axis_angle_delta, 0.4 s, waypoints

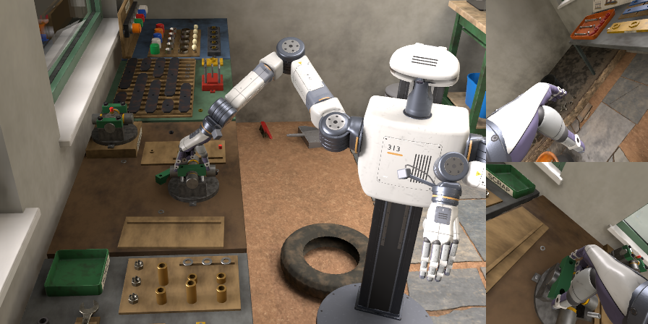R 149 -673 125, 1 1 -100, 36 -93 0, 62, tips 14 -4 125, 16 101 125, 6 45 62, -10 43 56, -22 42 51. L 476 73 220, 0 0 -100, -100 0 0, 96, tips 15 12 123, 21 -106 124, 4 -106 125, -13 -107 122, -28 -104 102. Base. Camera 1540 -38 1085, -81 -27 -52, -32 95 1

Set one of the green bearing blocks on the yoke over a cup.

right position: 0.0 0.0 -2.4; rotation: -0.87 -0.20 0.44 0.1; gripper: 4.6; thumb: 0.3 4.6 -0.2; index: 0.1 -4.3 0.1; middle: 0.0 0.0 0.0; ring: 0.0 0.0 0.0; little: 0.1 0.0 0.0
left position: 0.0 0.0 0.0
base: 0.0 0.0 0.0
